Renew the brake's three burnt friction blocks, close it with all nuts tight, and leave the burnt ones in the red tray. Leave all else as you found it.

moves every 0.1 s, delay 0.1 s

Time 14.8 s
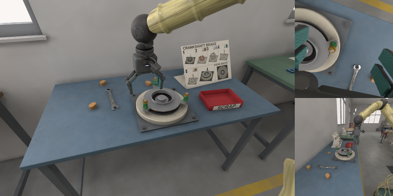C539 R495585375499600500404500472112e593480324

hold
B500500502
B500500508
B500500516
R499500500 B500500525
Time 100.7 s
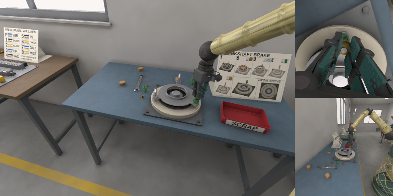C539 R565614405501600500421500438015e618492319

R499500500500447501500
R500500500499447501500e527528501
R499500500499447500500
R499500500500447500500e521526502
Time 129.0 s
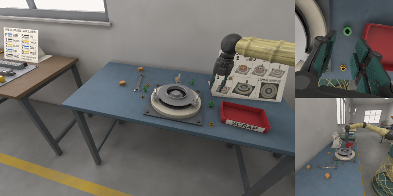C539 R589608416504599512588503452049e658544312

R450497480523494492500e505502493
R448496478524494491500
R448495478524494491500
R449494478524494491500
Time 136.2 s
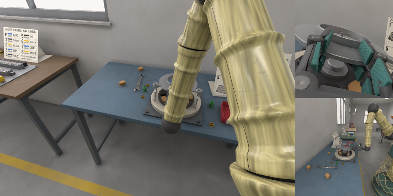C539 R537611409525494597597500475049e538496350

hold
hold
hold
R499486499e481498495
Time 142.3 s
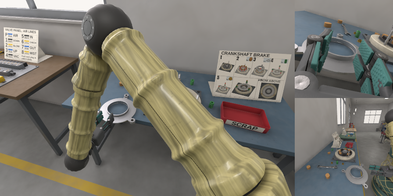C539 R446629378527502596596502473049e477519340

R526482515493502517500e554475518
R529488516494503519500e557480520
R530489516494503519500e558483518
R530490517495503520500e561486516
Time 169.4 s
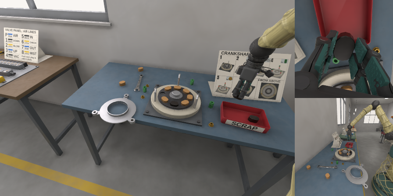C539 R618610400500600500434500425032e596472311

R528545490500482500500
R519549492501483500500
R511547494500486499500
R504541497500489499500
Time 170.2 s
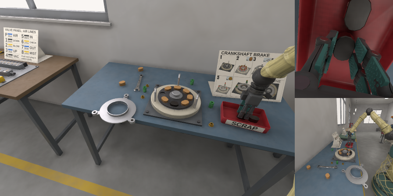C539 R630641395500600500464500407032e617491319

R498500500
hold
R499500500500500500514
hold
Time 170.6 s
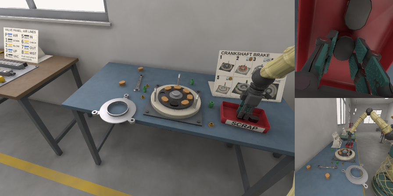C539 R630641395500600500464500407032e617491320

hold
hold
R499498500
R499492500
R500482499
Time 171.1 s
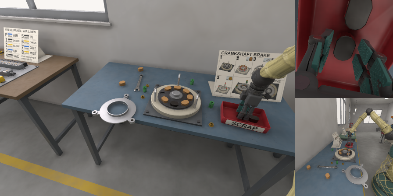C539 R630641395500600500464500407046e617491320

R500467499
R499455500
R498448500
R497448500
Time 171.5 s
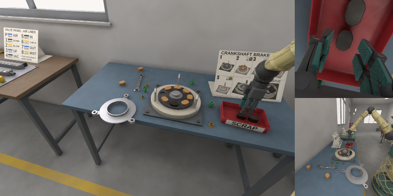C539 R630626395500600500464500407046e614482310

R489457502
R478469503500499500500
R463482506
R452493507499499500500
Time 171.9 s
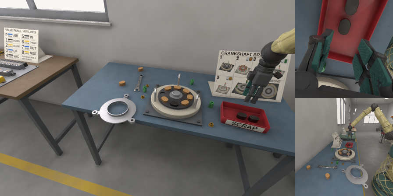C539 R626610396500600501464501407046e610476304

R447499508499498500500
R447500508500498500500
R448499508
R447499508500498500500
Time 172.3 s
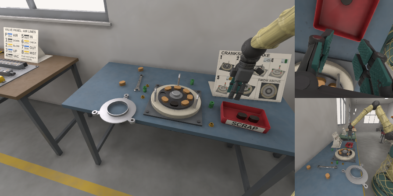C539 R604608399501600500467500406046e598472308

R445500508500498501500
R446500509500498501500
R447499508
R447499508501499501500
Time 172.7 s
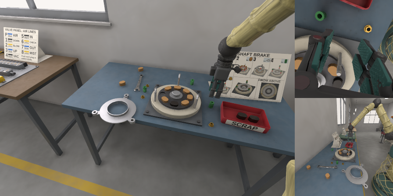C539 R581608403501600500469500405046e585470314

R446499508501498500500
R447500508500498500500
R448500508500498501500
R449501508
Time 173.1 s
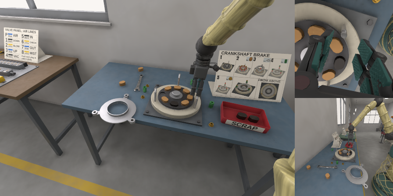C539 R558608406501600500471500404046e571469319

R454506507500499501500
R462516506
R476531504501499501500
R490542502
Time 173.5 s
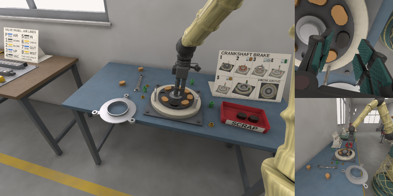C539 R539611409501600500473500404046e559472325

R498541500
R500533500500500500500
R500522499
R500514499
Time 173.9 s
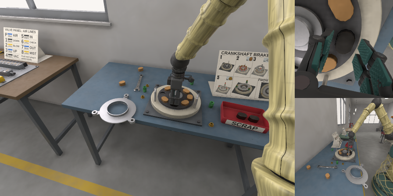C539 R536628409500600500474500404046e556479334

R501507499
hold
R501500500
R500499500500500500460
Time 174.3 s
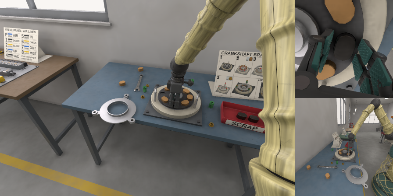C539 R536632409500600500474500404046e555481337

R500500500500500500460
R500500500500500500460
R500500499500500500465
R500500500
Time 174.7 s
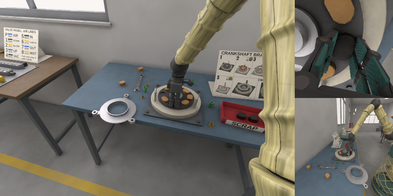C539 R536632409500600500474500404032e556481337

hold
hold
R500491500
R501480500
R503464500
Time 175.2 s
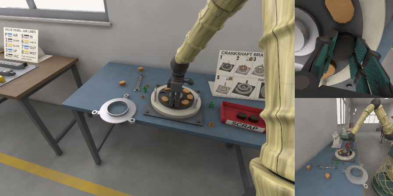C539 R536630409500600500474500404032e556481336

R506453499500501500500
R517451497500502500500
R529457496e519481471
R542470495500501500500
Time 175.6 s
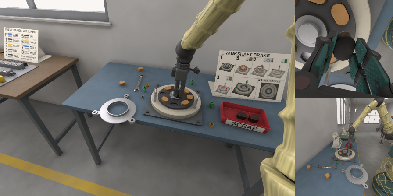C539 R542611409500600501472501404032e561472325

R550482495499502500500
R555492494
R556497494500501499500
R556500493500501499500
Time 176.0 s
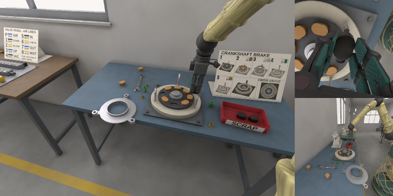C539 R563604406499600500470500405032e574469317

R555500493500501499500
R556501493500501499500
R556503493500501499500
R555509493500502500500
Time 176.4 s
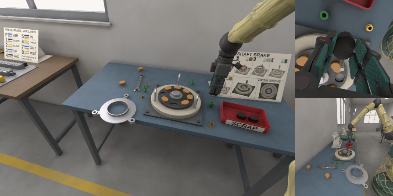C539 R587605404500600500469500405032e588470312

R552515494
R546526495500502499500
R540536495
R530545496500501499500
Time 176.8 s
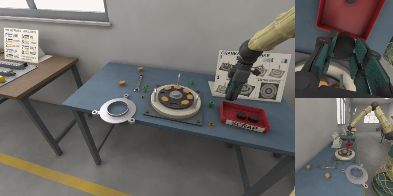C539 R609613401500600500466500406032e601475311

R521549497500502499500
R512548498
R504542500
R500530499
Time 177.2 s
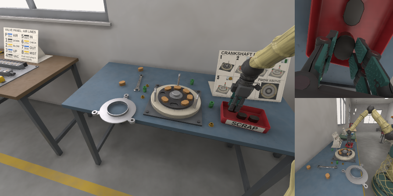C539 R617634400500600499464500407032e608485320

R499519499
R498508500
hold
hold
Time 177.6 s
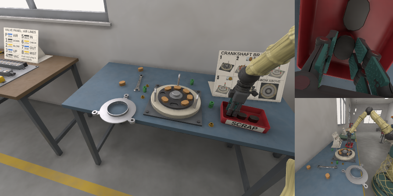C539 R617640401501600500464500407032e608489326

hold
R500502500500500500514
hold
hold
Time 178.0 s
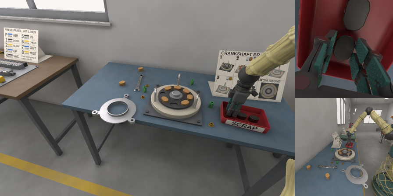C539 R617641400501600500464500407043e608489325

R499499500
R499494500
R500487499
R499474499500499500503
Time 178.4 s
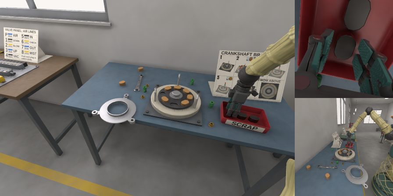C539 R617639400501600500464500407046e608488324

R496459500500495500500
R489450504500492500500
R481450506500491500500
R472457509500490500500
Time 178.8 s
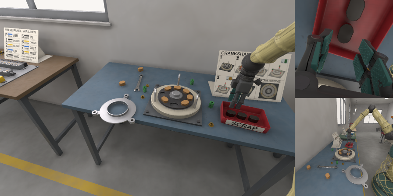C539 R613620402500600501474501404049e606480315

R463465512499490500500
R456476515499491500500
R451487517500491500500
R448494517500491501500
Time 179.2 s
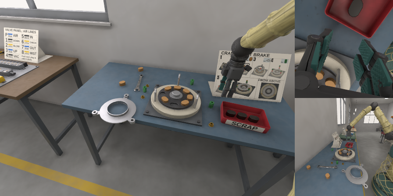C539 R598609407501600500486500401049e601476313

R447498517500492501500
R447500518500493501500
R446501518500493500500
R446500518500492500500
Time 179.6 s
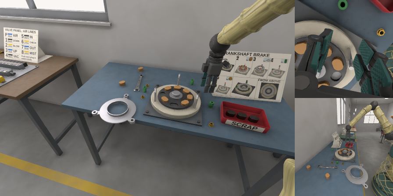C539 R575608414501600500498500400049e591476320

R447500517500492501500
R448500517501492501500
R448500517501493501500
R447500517500493501500
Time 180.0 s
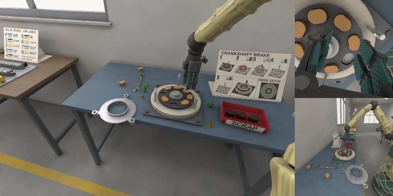C539 R552608422501600500510500400049e579478328

R447500517500492501500
R447500518500492500500
R448500518501493500500
R447500517501493501500
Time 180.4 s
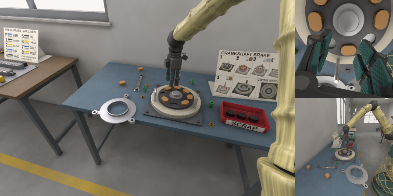C539 R530608429501600500521499402049e566482336

R447500517500492501500
R450503516500492500500
R451510516501492500500
R459521513501491501500
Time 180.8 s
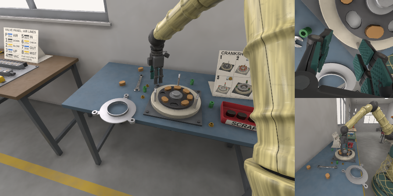C539 R508609436501600500532499405049e553488344

R472534509500491501500
R486537505500493501500
R496529502501495501500
R500516499
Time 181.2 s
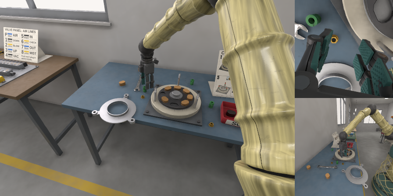C539 R497623440500600499543499410049e545498352

R500506499
R500501500500500500500
hold
hold
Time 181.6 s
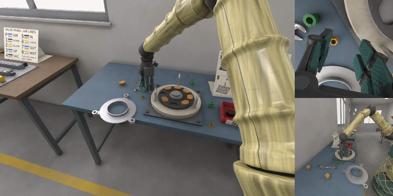C539 R497625440500600500544500410049e545500354

R501499499
hold
R501499499
hold
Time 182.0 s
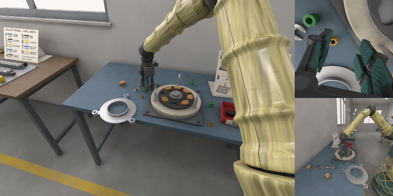C539 R497625440500600500544500410049e545500354

hold
R500500500
hold
R499500500
B507500502
B519500508
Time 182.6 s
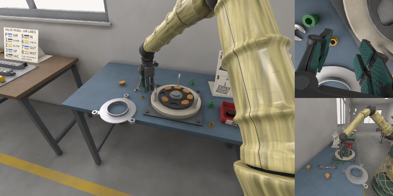C539 R497625440500600500544500410049e546500353

B532500513
B543501517
B551501521
R498500500 B556501522
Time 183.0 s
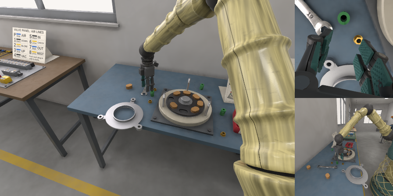C539 R497625440500600500544500410049e547500351

R499500500 B556501523
B554501523
B548501520
B538500516
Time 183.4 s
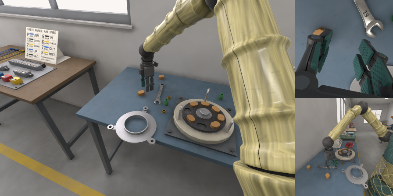C539 R497625440500600500544500410049e547500350

R501498498 B526500510
B513500506
hold
hold
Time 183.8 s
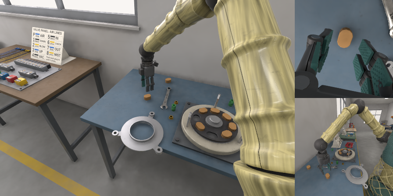C539 R498626440500600500544500410049e546500353

hold
hold
hold
hold
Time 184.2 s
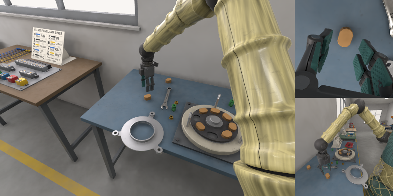C539 R497625440500600500544500410049e546500353

R502503497
R504509496
R504515497
R501516499
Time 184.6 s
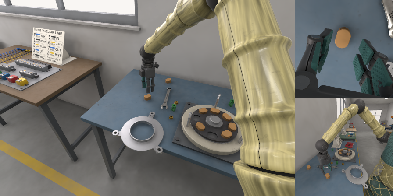C539 R499628439500600500544500410049e546500354

R500511500
hold
hold
hold
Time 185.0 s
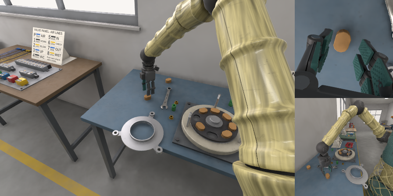C539 R499632439500600500544500410049e546502355

hold
hold
R499500500
R498500501
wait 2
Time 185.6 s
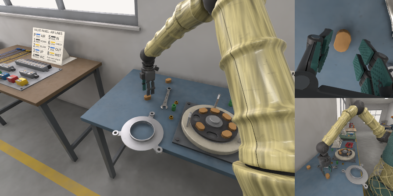C539 R498632439500600500544500410049e545502355

hold
R499506499
R497513499
R497518499
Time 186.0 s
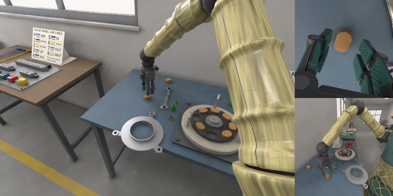C539 R498632439500600500544500410049e545503356

R498518500
R499516500
R500513500
R500507500
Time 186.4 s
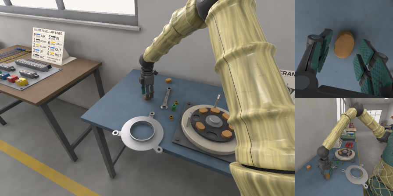C539 R497640439500600500544500410049e543507358

hold
hold
R500499499500500500460
R500500500500500500460
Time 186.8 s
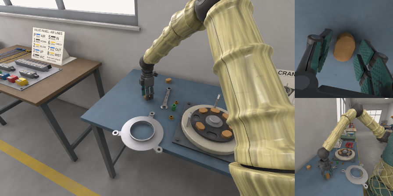C539 R497642439500600500544500410049e543508359

R500500500500500500460
R499500500500500500464
hold
hold
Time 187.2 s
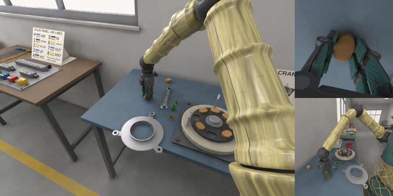C539 R497642439500600500544500410032e543508359

R500500499
hold
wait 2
R500491500
R500480500
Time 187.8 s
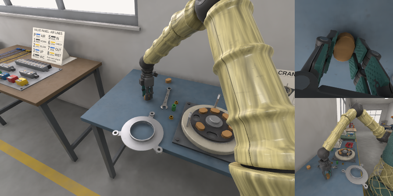C539 R497642439500600500544500410032e543508359

R500463500
R500452499
R505451495500499500500
R512460489500496500500
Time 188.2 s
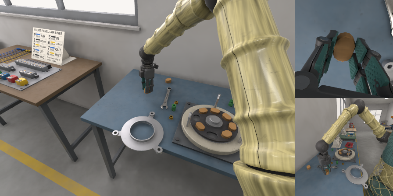C539 R498626439500600500544500410032e546500354

R524475479499492500500
R535488469499489500500
R541496464499488500500
R543499463499487500500
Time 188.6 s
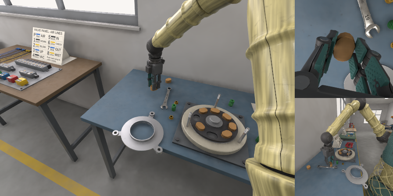C539 R509616428500600501555501417032e557490345

R543500462499487499500
R542500462500487499500
R543499462499487500500
R543499462499486500500
